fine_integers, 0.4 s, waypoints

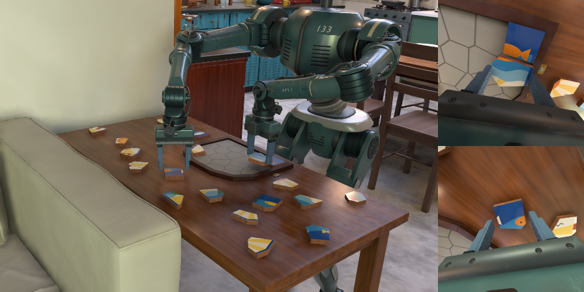R 567 -119 34, 0 0 -100, 80 -60 0, 67. L 332 15 46, 0 -2 -100, 11 99 -2, 72. Base. Camera 1445 884 605, -68 -64 -35, -70 72 5
56706,-11869,3400,28084,14003,-16,6743,33210,1488,4649,1720,31363,-278,7175,0,0,0

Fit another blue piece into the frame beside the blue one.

56703,-11858,2297,28075,14004,-3,6343,33230,1688,3318,1704,31364,-282,6592,-27,0,-1
